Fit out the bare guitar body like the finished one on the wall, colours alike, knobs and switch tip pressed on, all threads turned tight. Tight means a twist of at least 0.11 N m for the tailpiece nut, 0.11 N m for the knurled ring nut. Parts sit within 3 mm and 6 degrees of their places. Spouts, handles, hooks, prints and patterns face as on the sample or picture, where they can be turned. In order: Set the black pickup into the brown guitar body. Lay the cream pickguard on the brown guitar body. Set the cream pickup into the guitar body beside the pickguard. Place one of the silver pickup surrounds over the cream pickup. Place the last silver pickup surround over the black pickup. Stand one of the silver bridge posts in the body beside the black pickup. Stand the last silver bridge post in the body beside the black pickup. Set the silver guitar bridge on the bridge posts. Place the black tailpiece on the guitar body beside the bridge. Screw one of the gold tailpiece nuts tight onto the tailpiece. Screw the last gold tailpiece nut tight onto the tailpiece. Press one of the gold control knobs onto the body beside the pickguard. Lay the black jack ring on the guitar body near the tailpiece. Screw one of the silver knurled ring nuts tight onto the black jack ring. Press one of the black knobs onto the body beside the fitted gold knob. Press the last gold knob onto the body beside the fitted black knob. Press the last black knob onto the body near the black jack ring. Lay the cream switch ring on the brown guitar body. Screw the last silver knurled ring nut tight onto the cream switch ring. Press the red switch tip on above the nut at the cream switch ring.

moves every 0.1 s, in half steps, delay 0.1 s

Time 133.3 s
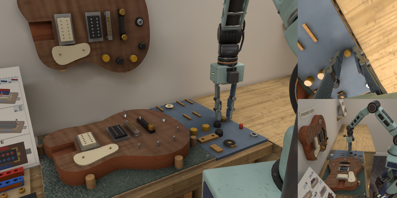C521 R565594448501600499598500520030e555464384

hold
R500500500500500500480
hold
hold
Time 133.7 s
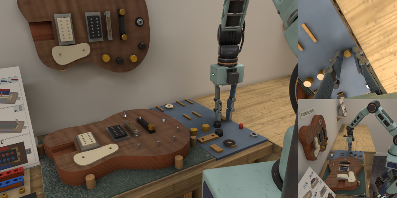C521 R565594448501600500598500520025e555464385

hold
hold
hold
hold
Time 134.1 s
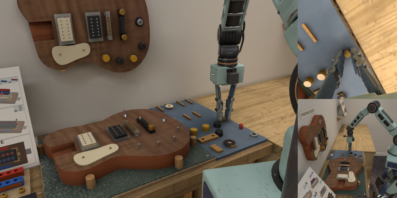C521 R565595448501600500598500520018e555464385

hold
R500486500
R499466498500496500500
R496442498500472500500
R489426498500446500500
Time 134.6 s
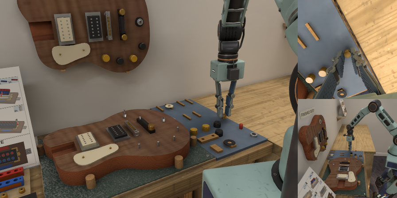C521 R565590448501600500597500524018e556462383

R475426495500430500500
R460438491500424500500
R443454488500422500500
R428468483500418500500
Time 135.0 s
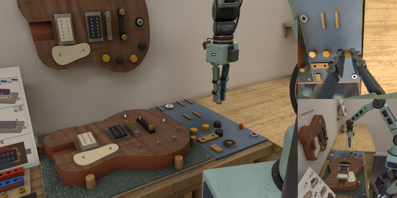C521 R558575446500600500572499570018e558455375

R414484481499418498500
R403494479499420498500
R399498479498422501500e474500494
R398498477499422503500e474502498
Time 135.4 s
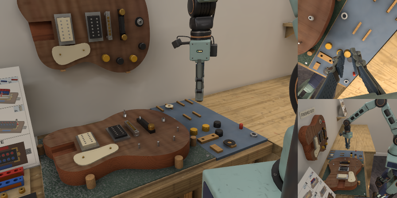C521 R539572442501600500518500598018e556453371

R398500477501422502500
R398500477500422500500
R395502477500428500500
R396502479501438502500
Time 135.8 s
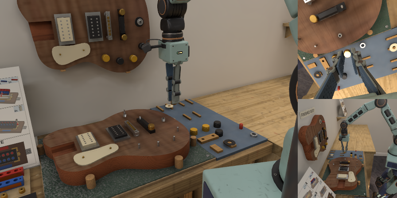C521 R516571437501600500459500591018e550454371

R398502477501438502500
R405506477500434500500
R424510484500432500500
R456512491498440501500
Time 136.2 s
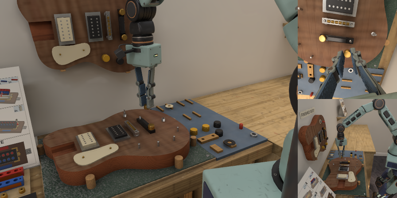C521 R494573432501600501420501561018e543457374

R481512496499458503500
R494514499501478502500
R499514498500492500500
R500514500
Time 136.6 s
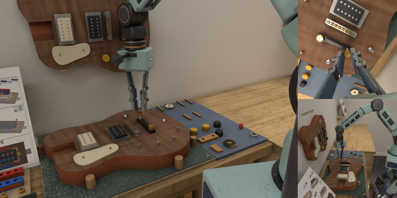C521 R490575432501600501407500537018e542460377

R501510502
hold
hold
hold
R500502500
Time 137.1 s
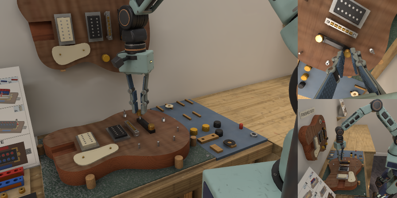C521 R490577432501600500407501537018e542461377

R499504498
R499508498
R500508500
R500508500
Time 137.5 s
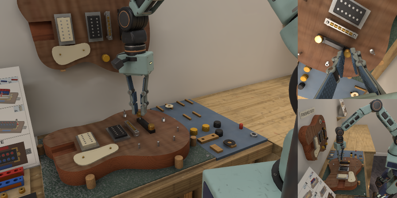C521 R490578431501600500407501537018e541461378

R500508500
R500506500
R500504500
R500502500
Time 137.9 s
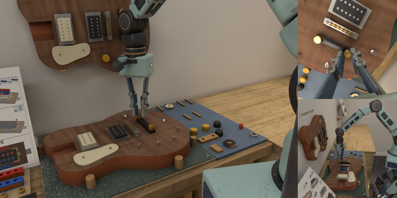C521 R490580432501600500407501537018e541462378

hold
hold
R500502500500542500500
R500502500500586500500
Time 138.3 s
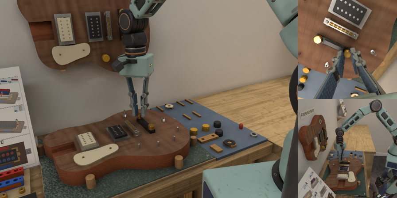C521 R490580432501600500408501540018e541462378

R500504500500604500500
R500504500500604500500
R500504500500604500500
R500504500500602500500
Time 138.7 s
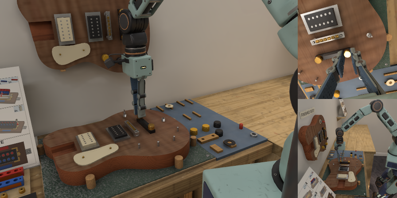C521 R490580432501600500462500592018e536461375

R500504500500604500500
R500504500500602500500
R500504500500602500500
R500504500500604500500e469500480
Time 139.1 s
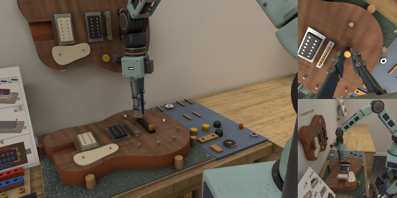C521 R490580432500600500538499592018e531460372

R500504500500604500500
R500504500500604500500
R500504500500604500500
R500504500500604500500
